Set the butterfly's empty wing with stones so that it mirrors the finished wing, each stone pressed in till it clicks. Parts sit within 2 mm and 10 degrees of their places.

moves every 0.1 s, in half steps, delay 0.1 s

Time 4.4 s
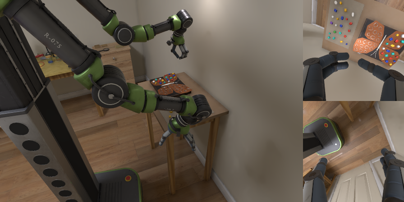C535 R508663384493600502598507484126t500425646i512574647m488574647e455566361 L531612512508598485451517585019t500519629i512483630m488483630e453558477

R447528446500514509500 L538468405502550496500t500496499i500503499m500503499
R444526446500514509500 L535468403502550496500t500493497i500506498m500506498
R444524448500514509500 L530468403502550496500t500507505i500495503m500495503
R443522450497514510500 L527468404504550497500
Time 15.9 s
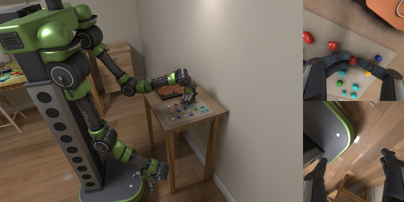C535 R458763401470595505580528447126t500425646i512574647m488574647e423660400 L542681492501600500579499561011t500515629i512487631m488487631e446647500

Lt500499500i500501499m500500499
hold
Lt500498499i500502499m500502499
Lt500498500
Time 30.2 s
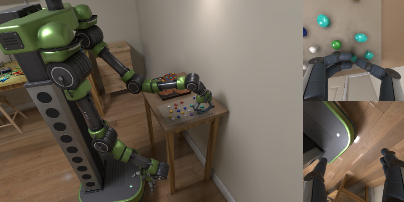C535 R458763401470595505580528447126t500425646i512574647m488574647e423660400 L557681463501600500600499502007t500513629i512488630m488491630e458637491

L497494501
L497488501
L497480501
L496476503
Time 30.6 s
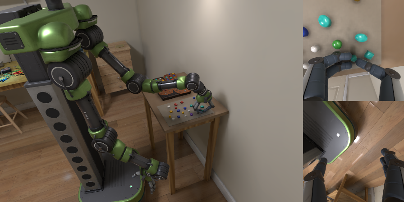C535 R458763401470595505580528447126t500425646i512574647m488574647e423660400 L557680463500600500600500502007t500513629i512488631m488491630e458637491

L487472516500496500500
L476474533499492502500
L462480557501486503500
L449488577501482503500
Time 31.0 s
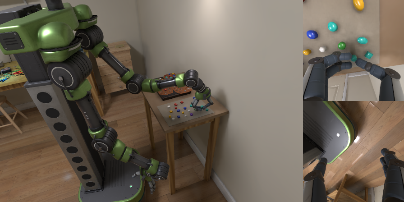C535 R458763401470595505580528447126t500425646i512574647m488574647e423660400 L555676466500600500600500505007t500513629i512488631m488491630e457637491

L437492596501480503500
L429488605499480502500
L426476612500478504500
L425468614500478504500
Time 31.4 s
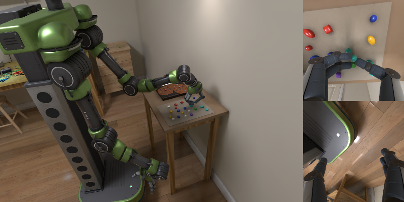C535 R458763401470595505580528447126t500425646i512574647m488574647e423660400 L544674484499600500598501518007t500513629i512488631m488491630e447646500

L424466616500478504500
L422470615500480504500
L422480615500480504500
L422490615500480504500
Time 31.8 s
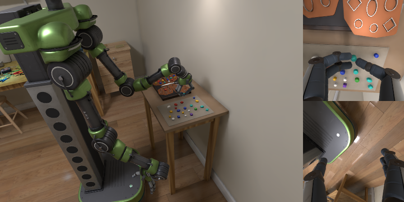C535 R458763401470595505580528447126t500425646i512574647m488574647e423660400 L531669503497600499595503529007t500513629i512488631m488491630e439651507

L422496615500480504500
L423500613501480503500
L429502607501480503500
L436506597501480503500
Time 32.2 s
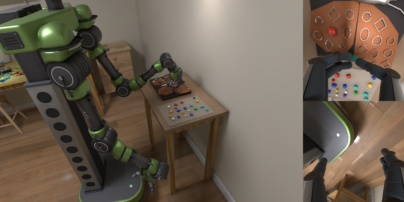C535 R458763401470595505580528447126t500425646i512574647m488574647e423660400 L520669520496600498592505539007t500513629i512488631m488491630e433654511

L447508581498480504500
L456510563498482504500
L468508544499486502500
L478504529502490501500
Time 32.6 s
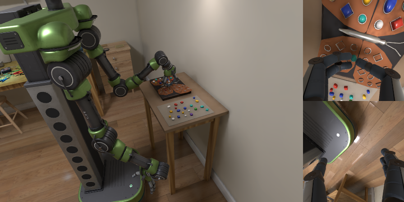C535 R458763401470595505580528447126t500425646i512574647m488574647e423660400 L512670533494600496587507549007t500513629i512488631m488491630e426656515

L487502516502494501500
hold
hold
hold
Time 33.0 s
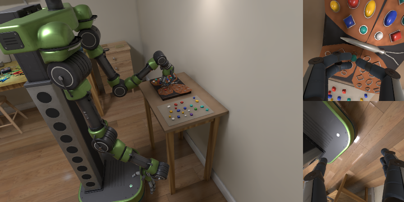C535 R458763401470595504580528447126t500425646i512574647m488574647e423660400 L510671536494600497585507552007t500513629i512488631m488491630e424657516

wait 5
L501500498
hold
hold
L498498499
hold
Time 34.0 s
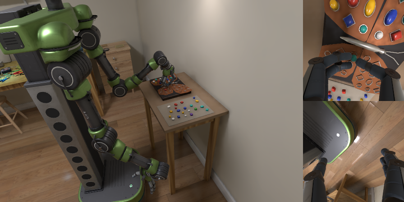C535 R458763401470595504580528447126t500425646i512574647m488574647e423660400 L510671535494600497585507552007t500513629i512488631m488491630e424657516

hold
L498504499
L498510499498500499500
L498514499
L498514499
L498512499
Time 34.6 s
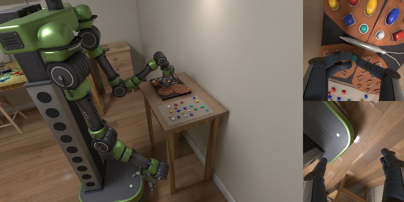C535 R458763401470595504580528447126t500425646i512574647m488574647e423660400 L510672535494600496585507552007t500513629i512488631m488491630e424657516

L498508499
L498506499
Li500501500
hold
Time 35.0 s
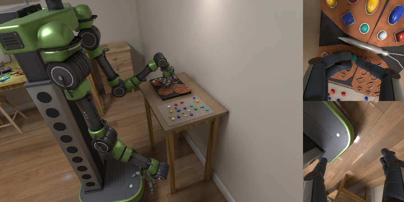C535 R458763401470595504580528447126t500425646i512574647m488574647e423660400 L510674535494600496585507552007t500513629i512488631m488491630e423657515

Lt500501500i500499500m500499500
Lt500503500i500498500m500497500
Lt500503500i500497500
hold
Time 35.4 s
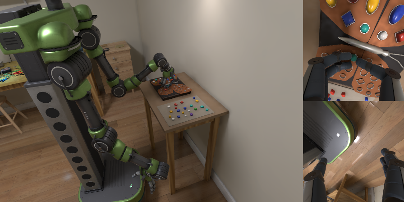C535 R458763401470595504580528447126t500425646i512574647m488574647e423660400 L510674535494600496585507552009t500514629i512487631m488490630e423657515

hold
Lm500497500
hold
hold
L497486501499500502500
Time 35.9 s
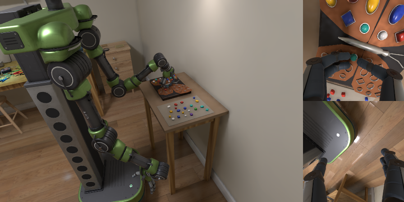C535 R458763401470595504580528447126t500425646i512574647m488574647e423660400 L510674535494600496585507552013t500516629i512485631m488486630e423657515

L496474500497500505500
L488468498494500511500
L476472494493500514500
L472482492492500512500
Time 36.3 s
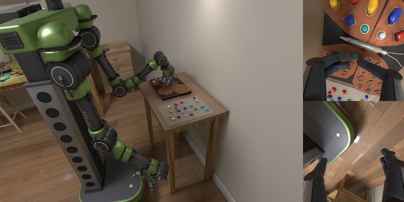C535 R458763401470595504580528447126t500425646i512574647m488574647e423660400 L509671535491599494585511552014t500516629i512485631m488485630e426656516

L474494493494500508500
L484506496
L491516500498500504500
L497524501
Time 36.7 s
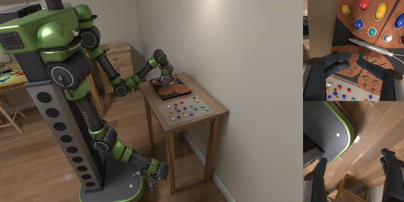C535 R458763401470595504580528447126t500425646i512574647m488574647e423660400 L505670534486599491584517551014t500516629i512485631m488485630e426656516

L501526503
L501526503t500501501
L501528503
L501526503t500505505
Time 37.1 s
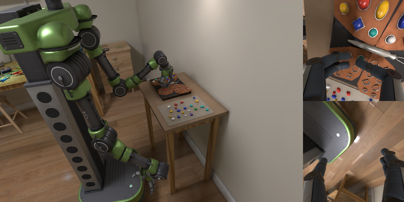C535 R458763401470595505580528447126t500425646i512574647m488574647e423660400 L506673534486599491584517551010t500512625i512485631m488485630e425657516

Lt500507506
L498522499t500509508
L495518497t500512510
L491498495t500513511
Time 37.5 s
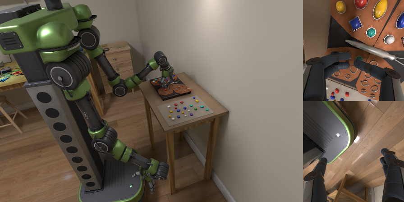C535 R458763401470595505580528447126t500425646i512574647m488574647e423660400 L506673535487599491584516551007t500509623i512485631m488485630e425657516

L489478494t500517511i500498500m500498500
L496472503t500518510
L508472511t500516507
L514480516t500512504
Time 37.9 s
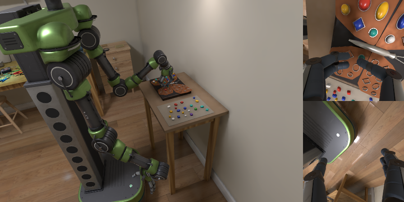C535 R458763401470595505580528447126t500425646i512574647m488574647e423660400 L506670534486599491584517551021t500521633i512483631m488484630e427656517

L513488514t500499498
L507494508t500492495
Lt500491495
Lt500494497
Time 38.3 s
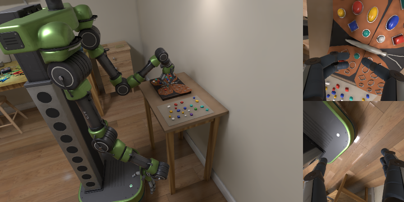C535 R458763401470595504580528447126t500425646i512574647m488574647e423660400 L508668536485598491584518551024t500525633i512483631m488483631e429655518

hold
hold
L499500484501500498500t500498499i500502499m500501500
L499500463502500496500t500494496i500505497m500504498
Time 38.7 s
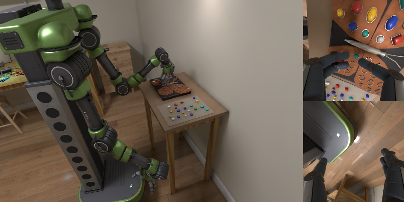C535 R458763401470595504580528447126t500425646i512574647m488574647e423660400 L508668536485598491584517551018t500518630i512483631m488483631e429655517

L497500436t500497499i500502499m500502499
L497500415503500495500t500494497i500505498m500505498
L498500395503500495500t500500501i500500501m500501501
L498500382504500493500t500502502i500498501m500499501
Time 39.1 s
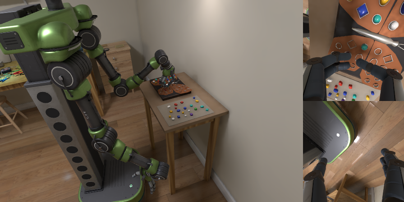C535 R458763401470595504580528447126t500425646i512574647m488574647e423660400 L508669524488599492584514552009t500513627i512488629m488487629e427656513

L497498375504500493500
L497500372503500495500i500498501
L498508373503500495500
L498518373503500495500
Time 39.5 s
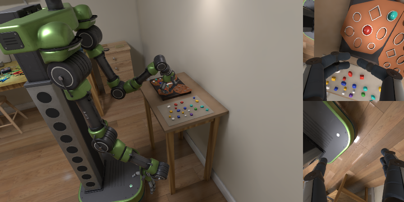C535 R458763401470595504580528447126t500425646i512574647m488574647e423660400 L508669505491599495585511552014t500516629i512485630m488486630e425657509

L497532375503500495500
L496540374503500495500
L497532372503500495500
L497518375504500493500
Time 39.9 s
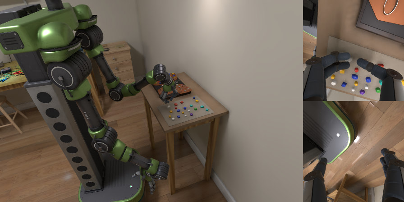C535 R458763401470595504580528447126t500425646i512574647m488574647e423660400 L508675482494600497585506552014t500516629i512485630m488485630e424657502

L498506382502500492500
L497504393501500494500
L498504409501500494500
L497504428503500495500
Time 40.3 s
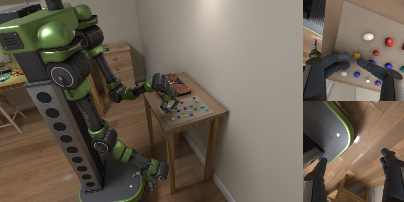C535 R458763401470595505580528447126t500425646i512574647m488574647e423660400 L508676465498600499585503552014t500516629i512485630m488485630e425655497

L497502449
L498500470
L498500483
L498500495
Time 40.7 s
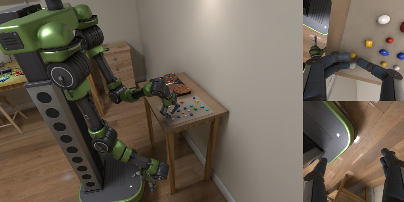C535 R458763401470595505580528447126t500425646i512574647m488574647e423660400 L507676456500600500585500552014t500516629i512485630m488485630e427654492

hold
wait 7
L498500504
hold
hold
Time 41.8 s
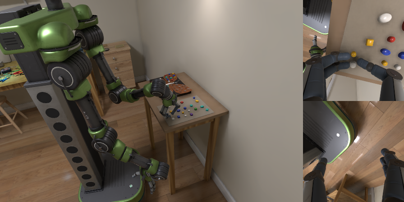C535 R458763401470595505580528447126t500425646i512574647m488574647e423660400 L507676456500600500585500552014t500516629i512485630m488485630e427654492

L499498502
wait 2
L498506499501500498500
L498514499
L497522501
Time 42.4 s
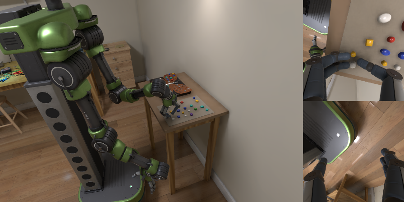C535 R458763401470595505580528447126t500425646i512574647m488574647e423660400 L508677456500600500585500552014t500516629i512485630m488485630e427654492

L497524501
L497520501
L497514501
L497508501
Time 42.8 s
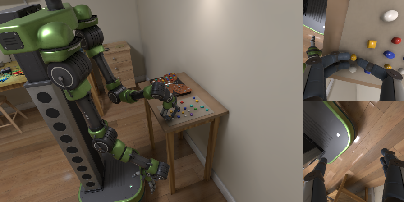C535 R458763401470595505580528447126t500425646i512574647m488574647e423660400 L508681456500600500585500552014t500516629i512485630m488485630e426655493

hold
hold
Lt500497501i500504500m500504501
Lt500496501i500505500
Lt500496501i500505500m500505500
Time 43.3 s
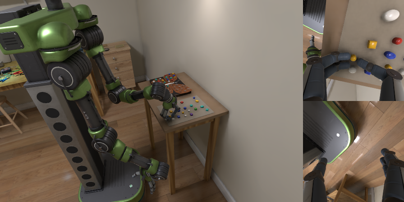C535 R458763401470595505580528447126t500425646i512574647m488574647e423660400 L508681456501600500585499552011t500515629i512486631m488487631e425655493

Lt500499500i500501500m500501499
Li500500499
Lt500499499i500502499m500501499
Lm500501500
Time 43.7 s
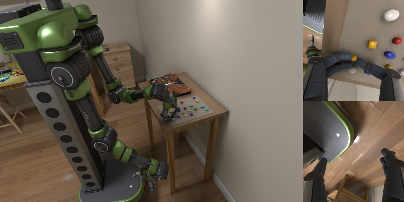C535 R458763401470595505580528447126t500425646i512574647m488574647e423660400 L508681456501600500585499552007t500513629i512488631m488489630e426655493

hold
hold
L497500501
hold
L497498501
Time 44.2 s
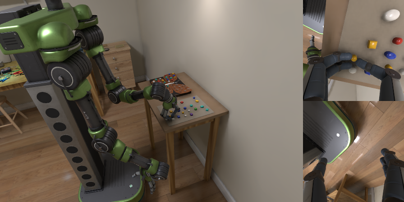C535 R458763401470595505580528447126t500425646i512574647m488574647e423660400 L508681456501600500585499552006t500513628i512489631m488490630e426655493

hold
L497492501
L497486501
L499480502
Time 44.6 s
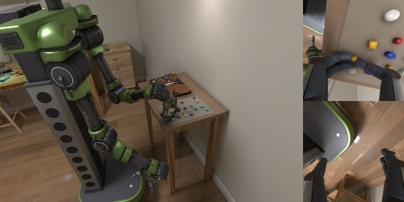C535 R458763401470595505580528447126t500425646i512574647m488574647e423660400 L507681456500600500585500552007t500513629i512489631m488490630e426655493

L500476504
L504474518
L511474535
L521482560499500502500
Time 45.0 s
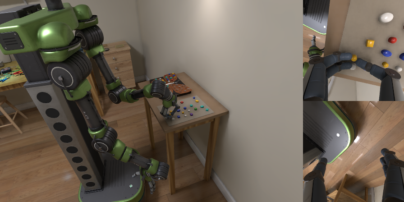C535 R458763401470595505580528447126t500425646i512574647m488574647e423660400 L508677457500600500585499552007t500513629i512489631m488490630e427654493

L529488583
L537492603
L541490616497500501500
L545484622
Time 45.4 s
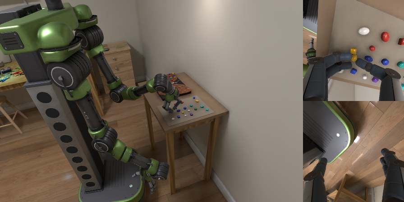C535 R458763401470595505580528447126t500425646i512574647m488574647e423660400 L513675471499600500585501552007t500513629i512489631m488490630e428655498

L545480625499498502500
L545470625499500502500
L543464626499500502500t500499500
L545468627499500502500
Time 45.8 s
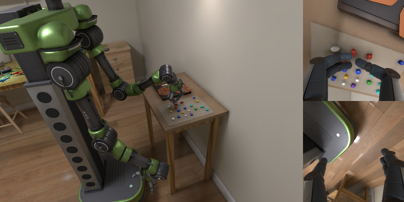C535 R458763401470595505580528447126t500425646i512574647m488574647e423660400 L520672489498600498585503552005t500512628i512490630m488490630e432654502

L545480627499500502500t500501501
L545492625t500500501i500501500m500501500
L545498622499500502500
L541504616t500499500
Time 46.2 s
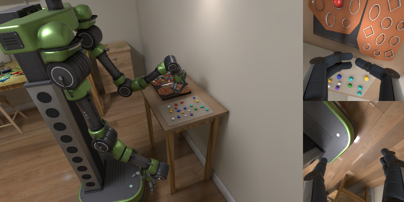C535 R458763401470595505580528447126t500425646i512574647m488574647e423660400 L529668512496600497585505552005t500512629i512490630m488491630e440651510

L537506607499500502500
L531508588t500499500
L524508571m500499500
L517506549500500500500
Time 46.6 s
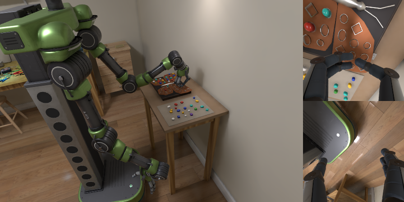C535 R458763401470595504580528447126t500425646i512574647m488574647e423660400 L535670529495600497585506552003t500511629i512491630m488491630e445648516

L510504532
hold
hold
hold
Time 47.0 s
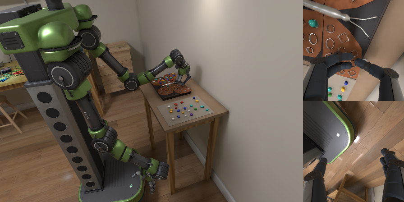C535 R458763401470595504580528447126t500425646i512574647m488574647e423660400 L537671534495600496585506552003t500511629i512491630m488490630e446648517

L492490485500506500500t500505500i500495500m500496500
L484484467501512498500i500494500m500495500
L474484441501518498500
L465490423501524498500
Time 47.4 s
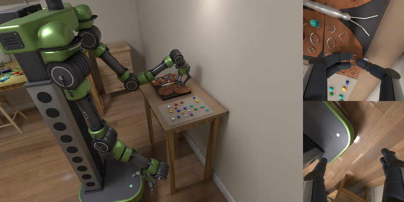C535 R458763401470595504580528447126t500425646i512574647m488574647e423660400 L536669531495600497587506549011t500515629i512487630m488487630e445649516

L457496405501526498500
L453498395501528498500
L451500387501528498500
L450500384501528498500
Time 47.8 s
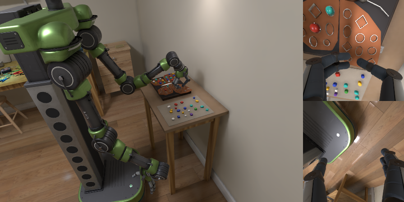C535 R458763401470595504580528447126t500425646i512574647m488574647e423660400 L530668516496600499593504535014t500516629i512485630m488485630e438652510

L450504384499528497500
L449510386499528497500
L449526386499528497500
L448540387499528497500
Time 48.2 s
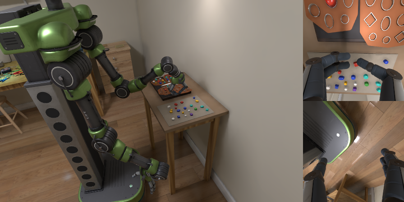C535 R458763401470595504580528447126t500425646i512574647m488574647e423660400 L522669499497600500598503522014t500516629i512485630m488485630e432654506

L452538394499528497500
L456528403499528497500
L464514418499526497500
L471508435499524497500
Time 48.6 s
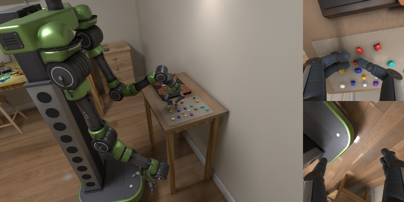C535 R458763401470595505580528447126t500425646i512574647m488574647e423660400 L514675479499600500600501504014t500516629i512485630m488485630e422657503

L478504455498518499500
L485502472498514499500
L491500486
hold
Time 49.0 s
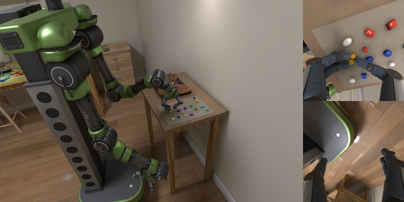C535 R458763401470595505580528447126t500425646i512574647m488574647e423660400 L511676472500600500600500494014t500516629i512485630m488485630e421657502

L498500499500502500500
hold
hold
hold
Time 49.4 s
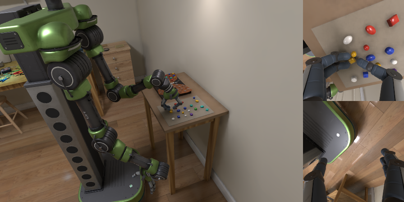C535 R458763401470595505580528447126t500425646i512574647m488574647e423660400 L510676471500600500600500492014t500516629i512485630m488485630e421658502

hold
L497498492500506500500t500502500i500498500m500498500
L498496486500512500500
L498498483500516500500
L498498487500514500500t500501500
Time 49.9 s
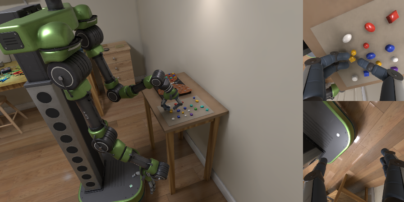C535 R458763401470595505580528447126t500425646i512574647m488574647e423660400 L510676470500600500599500488017t500517629i512484630m488484630e421657502

L498500495500510500500
hold
hold
hold
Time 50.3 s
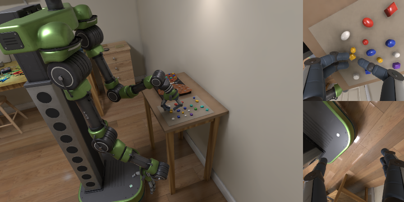C535 R458763401470595505580528447126t500425646i512574647m488574647e423660400 L510676468500600500598500482018t500518629i512483630m488483630e421657502

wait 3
L497508501
L497516501499500497500
L497524501
L497524501
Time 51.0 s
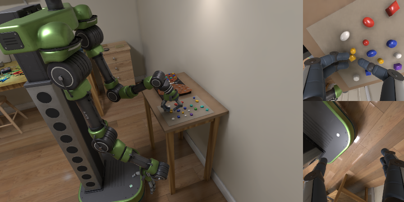C535 R458763401470595505580528447126t500425646i512574647m488574647e423660400 L510678468500600500598500483018t500518629i512483630m488483630e421657502

L498520499
L498516499
hold
hold
